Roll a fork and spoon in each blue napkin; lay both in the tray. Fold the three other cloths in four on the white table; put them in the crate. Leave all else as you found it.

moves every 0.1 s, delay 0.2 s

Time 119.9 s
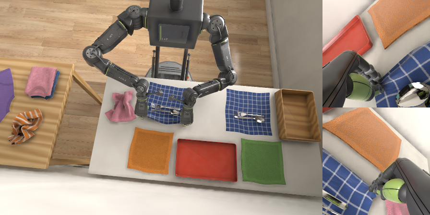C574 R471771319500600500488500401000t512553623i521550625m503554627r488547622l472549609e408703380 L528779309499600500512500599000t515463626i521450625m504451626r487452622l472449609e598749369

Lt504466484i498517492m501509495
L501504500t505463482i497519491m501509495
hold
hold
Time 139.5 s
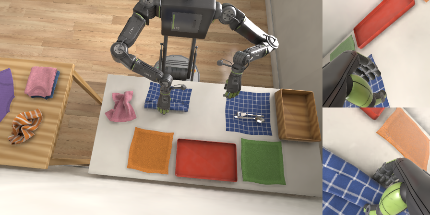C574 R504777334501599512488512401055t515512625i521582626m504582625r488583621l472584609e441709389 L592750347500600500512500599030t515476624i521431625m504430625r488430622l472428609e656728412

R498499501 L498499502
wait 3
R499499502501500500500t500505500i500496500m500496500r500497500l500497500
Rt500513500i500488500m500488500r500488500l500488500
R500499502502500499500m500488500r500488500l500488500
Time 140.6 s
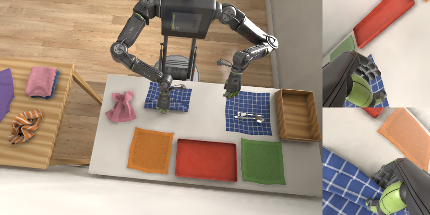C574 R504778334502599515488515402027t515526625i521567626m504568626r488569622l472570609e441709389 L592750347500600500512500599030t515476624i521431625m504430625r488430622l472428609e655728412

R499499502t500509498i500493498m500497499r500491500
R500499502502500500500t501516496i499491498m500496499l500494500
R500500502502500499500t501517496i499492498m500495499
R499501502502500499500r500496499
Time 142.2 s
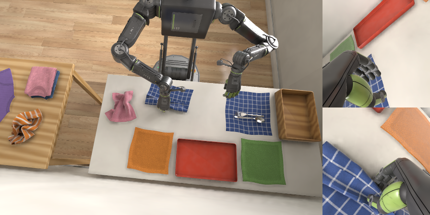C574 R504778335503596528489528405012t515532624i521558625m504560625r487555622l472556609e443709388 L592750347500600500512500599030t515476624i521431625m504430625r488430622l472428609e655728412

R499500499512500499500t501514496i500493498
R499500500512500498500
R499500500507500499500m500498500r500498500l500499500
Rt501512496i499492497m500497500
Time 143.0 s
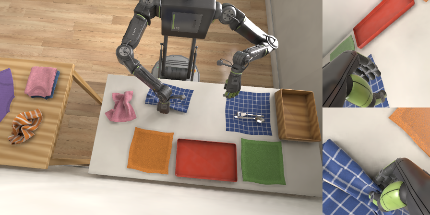C574 R504778335506588547490547413003t515538623i521555625m504557624r487554622l472554609e448709386 L592750347500600500512500599030t515476624i521431625m504430625r488430622l472428609e655728412

Rt502514495m500496499
hold
R499500499i499491497l501499500
R499500497499499500500r500498499
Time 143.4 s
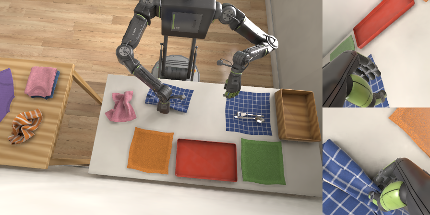C574 R504777335506588547490547412002t515538623i521555625m504556625r487553622l472553609e448709385 L592750347500600500512500599030t515476624i521431625m504430625r488430622l472428609e655728412

R498499494498498500500t501515495i499490497r500498500
R498498491497498500500l500499500
R498497490496497500500i499490496m501496498
R498497490495497500500t502515495i499489496r500498500l500499500
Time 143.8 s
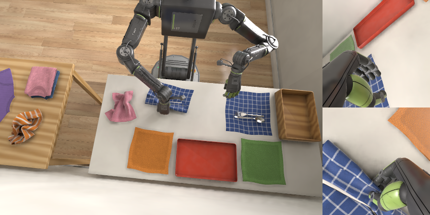C574 R504777333505589546491546412001t515539623i521555626m504555625r487551622l473552609e449709385 L592750347500600500512500599030t515476624i521431625m504430625r488430622l472428609e655728412

R498497491493497500500
R498496492491497500500
R498496495489497500500m500496499l500499500
R499495498489497500500
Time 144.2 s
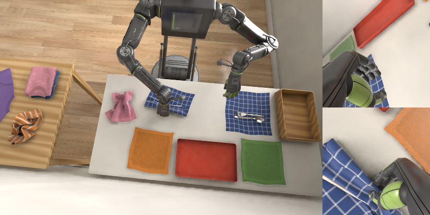C574 R503776327502593537496537407000t515540623i522554626m505555624r487549622l473551609e448709385 L592750347500600500512500599030t515476624i521431625m504430625r488430622l472428609e655728412

R499495501489498500500e491494503
R500495503489500500500i498489496
R499495504489500500500
R499496505489500500500t501514495r500499500
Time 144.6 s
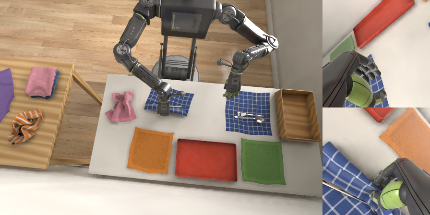C574 R503775326500598522498522402000t515541623i521554626m504554625r487549622l472550609e444707387 L592750347500600500512500599030t515476624i521431625m504430625r488430622l472428609e655728412

R499495505489500500500l500499500
R500495506489500499500i500488496
R499496506489500500500m500496498
R499496507489500500500m500495498
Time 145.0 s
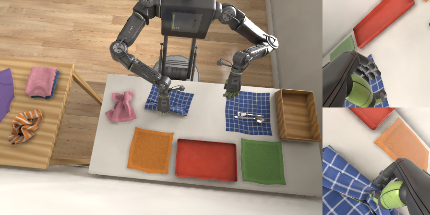C574 R503773327500600507498507400000t515541623i520554626m504554625r487548622l472550610e440707389 L592750347500600500512500599030t515476624i521431625m504430625r488430622l472428609e655728412

R500496506489500500500r500499500
R500496506490500500500i498488495
R500497507490500500500t502515494
R499497508489500500500
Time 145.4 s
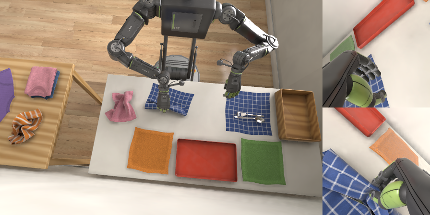C574 R503772329500599489498489401000t515541623i522554626m504553625r487547622l472549609e436709392 L592750347500600500512500599030t515476624i521431625m504430625r488430622l472428609e655728412

R500498508489500500500e496504503
R500498507489500500500
R500498507489500500500
R499499508489500500500
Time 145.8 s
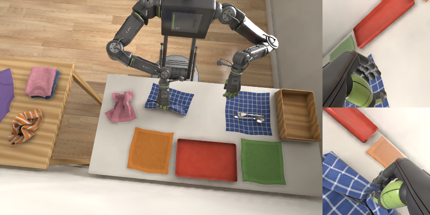C574 R503771331499597475498475403000t515541623i521554626m504553625r487547622l472549609e434711393 L592750347500600500512500599030t515476624i521431625m504430625r488430622l472428609e655728412

R500499508489500499500
R500499508490500499500
R500499507492500500500
R500499505494500500500
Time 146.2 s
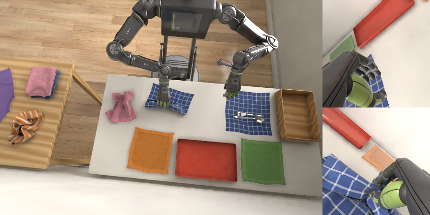C574 R504770334500592460498460408000t515541623i521554626m504553625r487547622l472549609e433715395 L592750347500600500512500599030t515476624i521431625m504430625r488430622l472428609e655728412

hold
R499499502499500500500
R499499501
hold
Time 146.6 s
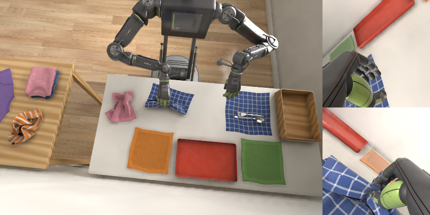C574 R504770335499588453498453412000t515541623i521554626m504553625r487547622l472549609e433718396 L592750347500600500512500599030t515476624i521431625m504430625r488430622l472428609e655728412

hold
hold
R499499500502501500500
R499500498505502500500
R499500497508502500500e504490495
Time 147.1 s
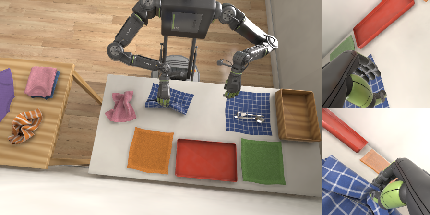C574 R504770335499589454498454411000t515541623i521554626m504553625r487547622l472549609e433718396 L592750347500600500512500599030t515476624i521431625m504430625r488430622l472428609e655728412

R499500496511502499500
R499499496512502499500
R499500496512503500500
R499499495512503500500
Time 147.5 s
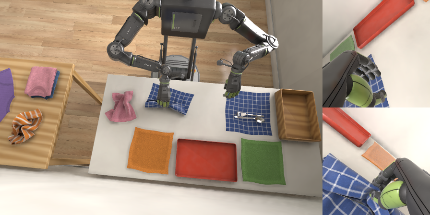C574 R504771333499594466495466406000t515541623i521554626m504553625r487547622l472549609e434715394 L592750347500600500512500599030t515476624i521431625m504430625r488430622l472428609e655728412

R499500495512503499500
R499500496512503499500
R499500497512502499500
R499501496512502499500
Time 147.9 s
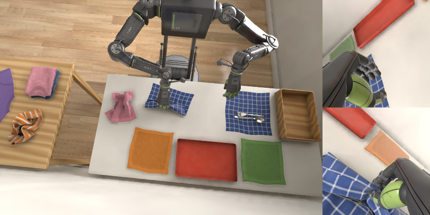C574 R503772332499599486490486402000t515541623i521554626m504553625r487547622l472549609e437711392 L592750347500600500512500599030t515476624i521431625m504430625r488430622l472428609e655728412

R499503496512503499500
R499503496512503499500e509494494
R499504496512502499500
R499504497512502498500
